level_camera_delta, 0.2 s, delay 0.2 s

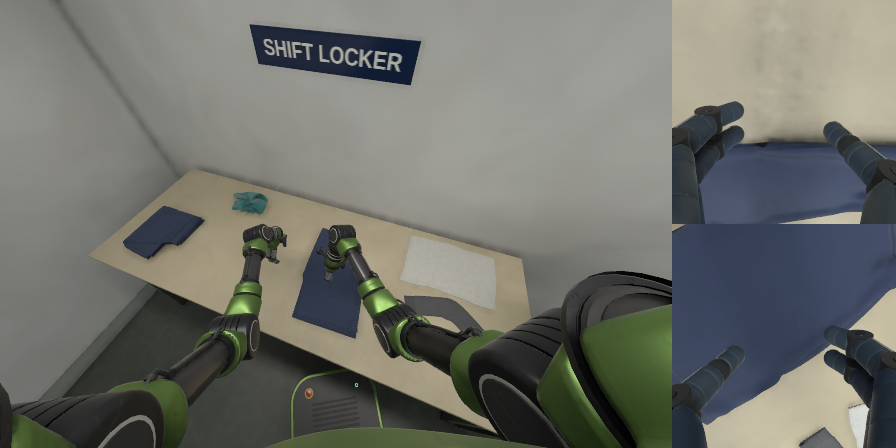R 0 875 437, 6 98 20, 50 -20 84, 69, tips 0 -43 146, 12 42 147, -12 43 147. L -252 874 520, 0 100 0, 34 -1 94, 69, tips 0 44 146, 12 -42 147, -12 -42 147. Base. Head -8 52. Camera 1812, 0 79 61, 100 0 0

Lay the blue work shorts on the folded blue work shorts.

R538533488491493501501t500500500m500501500 L564533478499500500501t500500500m500499500 B500500500
